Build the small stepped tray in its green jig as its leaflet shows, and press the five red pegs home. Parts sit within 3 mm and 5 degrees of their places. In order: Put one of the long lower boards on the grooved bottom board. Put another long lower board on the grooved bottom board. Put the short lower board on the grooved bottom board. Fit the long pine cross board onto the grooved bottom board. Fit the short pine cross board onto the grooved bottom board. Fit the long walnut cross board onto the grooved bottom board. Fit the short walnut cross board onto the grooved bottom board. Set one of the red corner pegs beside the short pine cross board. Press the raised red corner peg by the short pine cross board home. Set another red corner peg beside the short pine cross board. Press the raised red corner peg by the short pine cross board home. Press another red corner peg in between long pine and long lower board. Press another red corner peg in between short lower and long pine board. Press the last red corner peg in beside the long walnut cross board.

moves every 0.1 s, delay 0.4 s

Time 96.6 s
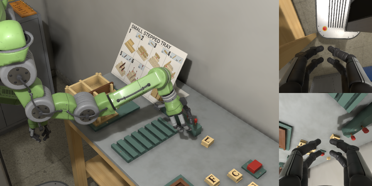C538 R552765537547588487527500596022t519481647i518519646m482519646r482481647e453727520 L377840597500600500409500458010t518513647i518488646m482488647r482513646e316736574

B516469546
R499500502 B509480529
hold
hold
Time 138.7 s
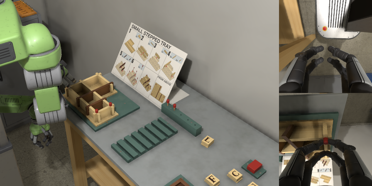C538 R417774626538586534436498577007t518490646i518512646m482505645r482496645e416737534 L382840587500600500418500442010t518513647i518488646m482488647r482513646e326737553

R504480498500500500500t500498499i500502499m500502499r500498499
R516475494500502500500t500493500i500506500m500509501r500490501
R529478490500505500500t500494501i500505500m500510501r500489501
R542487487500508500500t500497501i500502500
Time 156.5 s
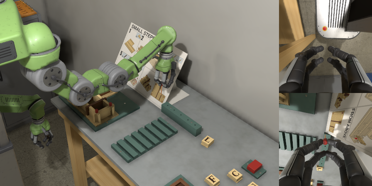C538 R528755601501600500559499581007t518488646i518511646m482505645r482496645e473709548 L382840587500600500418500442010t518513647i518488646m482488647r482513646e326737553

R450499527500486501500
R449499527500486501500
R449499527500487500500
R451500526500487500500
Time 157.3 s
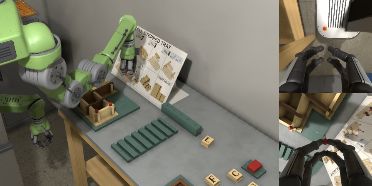C538 R489754623501600500526500597007t518488646i518511646m482505645r482496645e455712556 L382840587500600500418500442010t518513647i518488646m482488647r482513646e326737553

R493509502
hold
hold
R500500499
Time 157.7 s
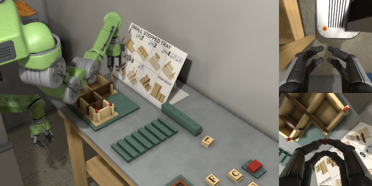C538 R472757632501600499510500600007t518488646i518511646m482505645r482496645e447713561 L382840587500600500418500442010t518513647i518488646m482488647r482513646e326737553

hold
hold
R498500499500500501500
R498502498
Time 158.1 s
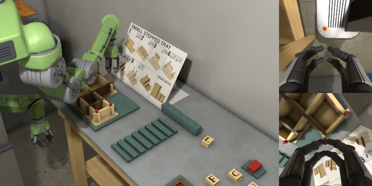C538 R471759633501600500509500600007t518488646i518511646m482505645r482496645e447713561 L382840587500600500418500442010t518513647i518488646m482488647r482513646e326737553

R499504498
R500505498
R500505499
R500505499
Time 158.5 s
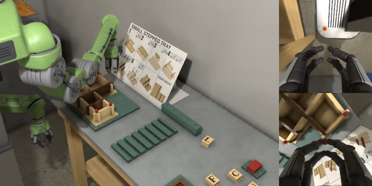C538 R470760633500600500509500600007t518488646i518511646m482505645r482496645e447713561 L382840587500600500418500442010t518513647i518488646m482488647r482513646e326737553

R500504499
hold
hold
hold
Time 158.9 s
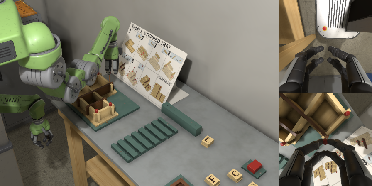C538 R470762633500600500509500600007t518488646i518511646m482505645r482496645e447714561 L382840587500600500418500442010t518513647i518488646m482488647r482513646e326737553

hold
hold
R500499497
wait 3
R500503499
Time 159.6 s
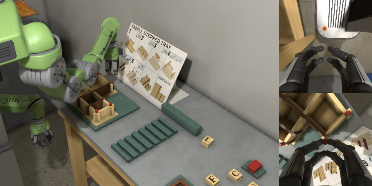C538 R471763633500600500509500600007t518488646i518511646m482505645r482496645e447715561 L382840587500600500418500442010t518513647i518488646m482488647r482513646e326737553

R500508499
R500512499
R499514498
R499515498
R499516498
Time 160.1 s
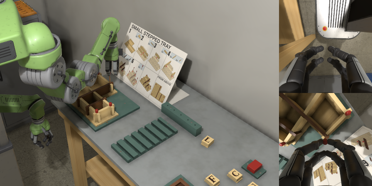C538 R471764632500600500509500600007t518488646i518511646m482505645r482496645e447716560 L382840587500600500418500442010t518513647i518488646m482488647r482513646e326737553

R500517498t500530481i500456467
R500518497
R500519497
R500517498
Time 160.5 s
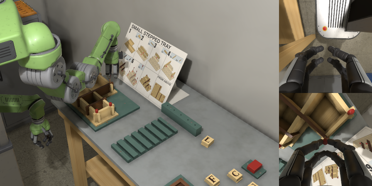C538 R470769633500600500509500600007t518489645i518511646m482505645r482496645e447718560 L382840587500600500418500442010t518513647i518488646m482488647r482513646e326737553

R500515497
R500513497
R500510497
R500508498
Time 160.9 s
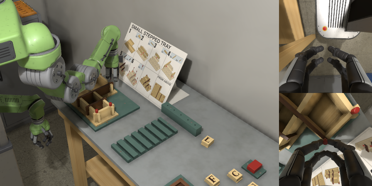C538 R470774633500600500509500600006t518489645i518511646m482505645r482496645e447720560 L382840587500600500418500442010t518513647i518488646m482488647r482513646e326737553

hold
hold
R500504498t500523488i500465478m500468478r500532477
R500502498t500508497i500487495m500488494r500512494
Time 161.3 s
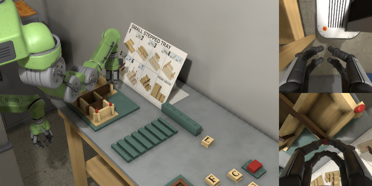C538 R470777633500600501509499600006t518489645i518511645m482505645r482496645e447720559 L382840587500600500418500442010t518513647i518488646m482488647r482513646e326737553

R500501498t500499500i500500501m500501500r500500501
R500499498t500499500i500501500r500499500
R500491498t500499500i500501500m500501500r500499500
R500481498t500499499i500501499m500501499r500498499
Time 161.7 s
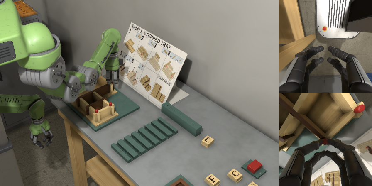C538 R470777633500600500509500600007t518488645i518511646m482505645r482495645e447720559 L382840587500600500418500442010t518513647i518488646m482488647r482513646e326737553

R500469499t500494500i500504500m500506500r500493500
R499462497t500488500i500511500m500516500r500484500e500482503 Le500501500
R497458491499497497500t500483501i500516501m500521501r500479501
R494459482499493494500t500485501i500515501m500519501r500480501
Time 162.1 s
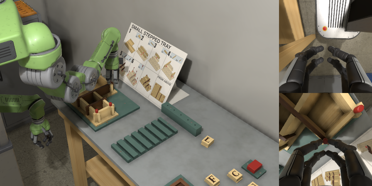C538 R471773632500600500509500600012t518486645i518513646m482508646r482493646e447719559 L382840587500600500418500442010t518513647i518488646m482488647r482513646e326737553

R491469470500487490500t500492500i500510500
R488480460500483486500t500498500m500506500
R486488454500482484500
R486491453501482484500i500501500
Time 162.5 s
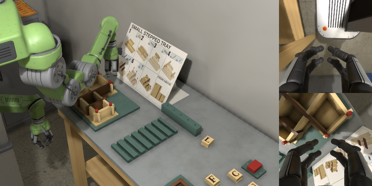C538 R470757629504600500504499600043t518469646i518528647m482527646r482474647e445714558 L382840587500600500418500442010t518513647i518488646m482488647r482513646e326737552

R487493453502482484500
R488493455502482485500
R489494460503484486500
R491495465503486488500
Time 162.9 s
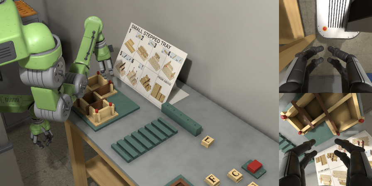C538 R465750612524597507480498598050t518467646i518532646m482532647r482467647e435721539 L382840587500600500418500442010t518513647i518488646m482488647r482513646e326737552

R493496472503489491500
R495497479502492494500
R497499488501496496500e497501483
Re499498493
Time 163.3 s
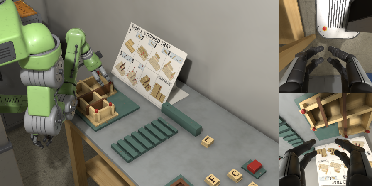C538 R461747596540590520457499590050t518467646i518533647m482533647r482467647e429729517 L382840587500600500418500442010t518513647i518488646m482488647r482513646e326737552

hold
hold
hold
hold
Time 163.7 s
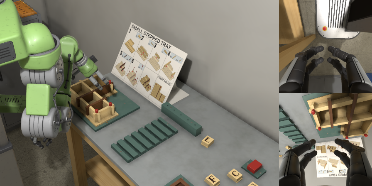C538 R460746591543586525450499587050t518467646i518533647m482533647r482467647e428731509 L382840587500600500418500442010t518513647i518488646m482488647r482513646e326737553

hold
R501501500
hold
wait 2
R498501510500499500500t500502501i500497500m500497500r500503500
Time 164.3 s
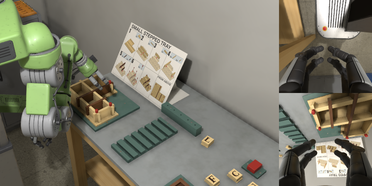C538 R460747591544587525451500587050t518467646i518533647m482533647r482467647e428730508 L382840587500600500418500442010t518513647i518488646m482488647r482513646e326737553

R497503521500498500500t500504501i500495500m500495500r500505500
R496506532500497500500t500505500i500495500r500506500
R495507539500497500500t500506500i500495500m500495500r500506500
R494508546500496500500t500506500i500495500m500495500r500506500
R494508550501495500500t500505500i500495500m500495500r500506500
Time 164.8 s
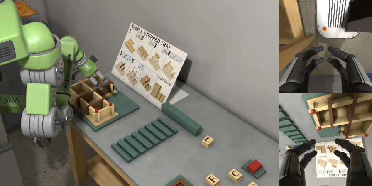C538 R459747594543586525450500587047t518468647i518531647m482531647r482468647e428730512 L382840587500600500418500442010t518513647i518488646m482488647r482513646e326737553

R494509552501495500500t500506500i500495500m500495500r500506500
R493509552501495500500t500506500i500495500m500495500r500506500
R493508552502495500500t500505500i500495500m500495500r500506500
R493508552502495500500t500506500i500495500m500495500r500506500
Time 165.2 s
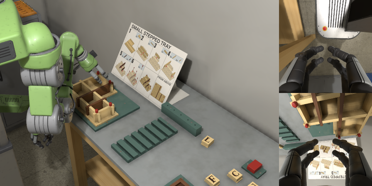C538 R457750611542587526446501584034t518475647i518525647m482525647r482476647e428729527 L382840587500600500418500442010t518513647i518488646m482488647r482513646e326737553

R493511551502495500500t500506500i500495500m500495500r500506500
R493514549502495500500t500505500i500495500m500495500r500506500
R494519541502496500500t500505500i500495500m500495500r500506500
R496522532502497500500t500505500i500495500m500495500r500506500
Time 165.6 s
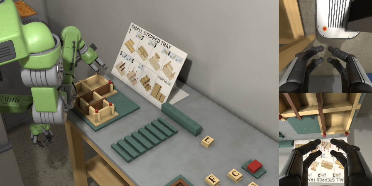C538 R455754633541586529441501581021t518482647i518519647m482520647r482483647e428726544 L382840587500600500418500442010t518513647i518488646m482488647r482513646e326737553

R498523518t500505500i500495500m500495500r500506500
R499520507t500505500i500495500m500495500r500506500
R499513500501499501500t500504500i500495500m500495500
Rt500503500i500495500m500495500
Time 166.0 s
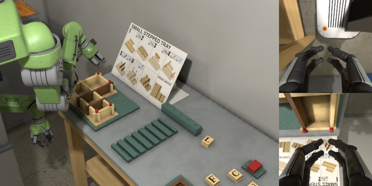C538 R452761652540586531437501578009t518489647i518514647m482514647r482489647e427721557 L382840587500600500418500442010t518513647i518488646m482488647r482513646e326737553

R500500498i500498499m500498499r500502498
Rt500510495i500486493m500486493r500514492
R500500499t500505498i500494497m500494497r500506497
R500500499r500506498
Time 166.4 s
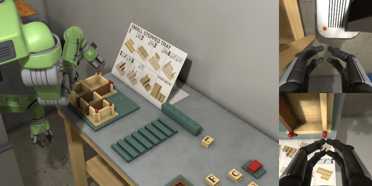C538 R452768655540586532436500577000t518494647i518509647m482509647r482495648e427721558 L382840587500600500418500442010t518513647i518488646m482488647r482513646e326737553

R500502498
R501505497501499499500i500495498m500495498r500505498
R501506497
R500506498t500503498
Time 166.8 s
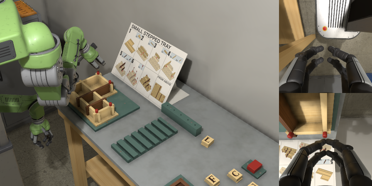C538 R452768655539586533436500577000t518495647i518508646m482508646r482495647e427722558 L382840587500600500418500442010t518513647i518488646m482488647r482513646e326737553

R500506499i500495498m500496498r500507497
R500507498t500506497i500491497m500492497r500511496
R500509497i500491496
R501509498i500490496m500491496
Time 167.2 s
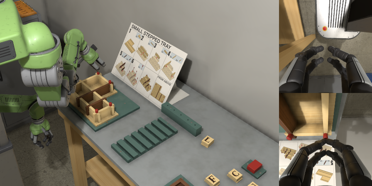C538 R452770655540585534436500576000t518495647i518508647m482508646r482495647e427723557 L382840587500600500418500442010t518513647i518488646m482488647r482513646e326736553

R501509498t500508497i500488495m500489495r500512495
R501509498t501509496i500487494m500487494r500513493
Rt501510496i500485494m500486494r500514493
R501509498t501511495i500484493m500485493r500515492
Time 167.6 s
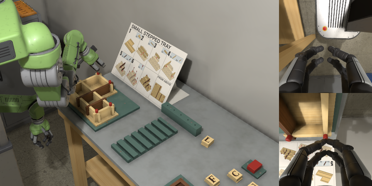C538 R452771655540585534436499576000t518495646i518509647m482508647r482497647e427723557 L382840587500600500418500442010t518513647i518488646m482488647r482513646e326736553

Rt501512495i500482492m500483493r500516492
Rt501512494i500481491m500482491r500517490
hold
R500505498t501503497i500491495m500492495r500507495
R500499499500500500500t501485500i500509499m500511499r500486500
R500489499t501474500i500523500m500524500r500472500
R500477499t500473501i500526501m500524501r500472501
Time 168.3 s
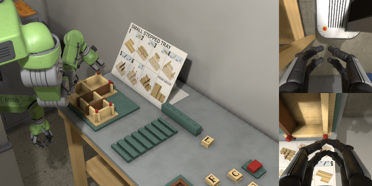C538 R452771655540585534435499576000t518495646i518509647m482508647r482497647e427723557 L382840587500600500418500442010t518513647i518488646m482488647r482513646e326737553

R500464498t500484500i500518500
R499457495i500507500
R496457484t500499500e498489493 Le500501500
R491463470499500501500
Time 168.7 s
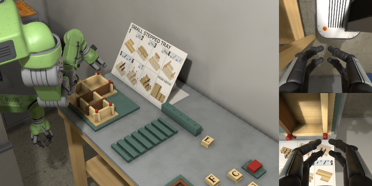C538 R452767655540585534435499576038t519472647i518526647m482526646r482476647e427723557 L382840587500600500418500442010t518513647i518488646m482488647r482513646e326737553

R486474456
R484482449498500501500
R483490446
R483491446498501501500
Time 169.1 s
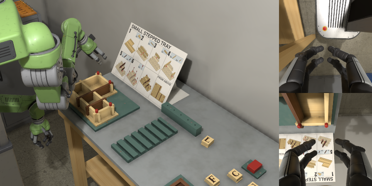C538 R450751649539585535435499576051t518467646i518533647m482533646r482467647e426720553 L382840587500600500418500442010t518513647i518488646m482488647r482513646e326737553

R483493447497501502500
R484493448
R485494451497501501500
R487495457
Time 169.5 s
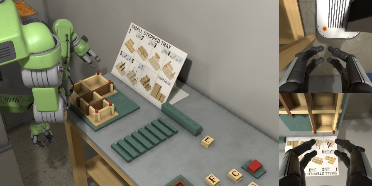C538 R444745630538586534435499576050t518467646i518533647m482533646r482467647e425723542 L382840587500600500418500442010t518513647i518488646m482488647r482513646e326737553

R490496466498501501500
R492498474
R496499486
R499500495
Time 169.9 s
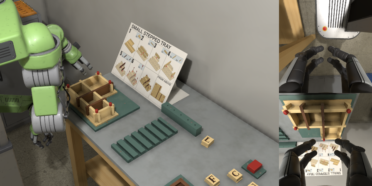C538 R437742610536587532435499576050t518467646i518533647m482533646r482467647e424726525 L382840587500600500418500442010t518513647i518488646m482488647r482513646e326737552

hold
R500501500499500500500
R500500499
hold
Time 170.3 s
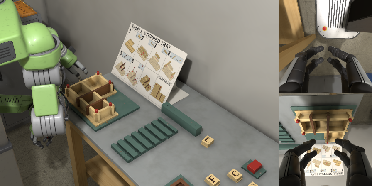C538 R435741601536588531435499576050t518467646i518533647m482533646r482467647e424726517 L382840587500600500418500442010t518513647i518488646m482488647r482513646e326737553

hold
hold
hold
hold
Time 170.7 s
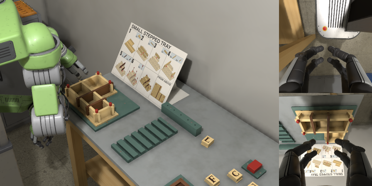C538 R435741601536588531435500576050t518467646i518533647m482533646r482467647e424726517 L382840587500600500418500442010t518513647i518488646m482488647r482513646e326737553

hold
hold
hold
hold
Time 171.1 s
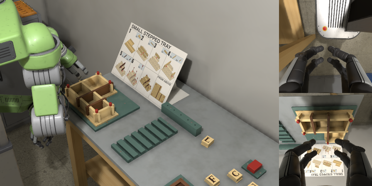C538 R435741601536588531435500576050t518467646i518533647m482533646r482467647e424726517 L382840587500600500418500442010t518513647i518488646m482488647r482513646e326737553

hold
hold
hold
hold
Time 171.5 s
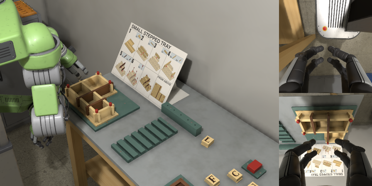C538 R435741601536588531435500576050t518467646i518533647m482533646r482467647e424726517 L382840587500600500418500442010t518513647i518488646m482488647r482513646e326737553

done
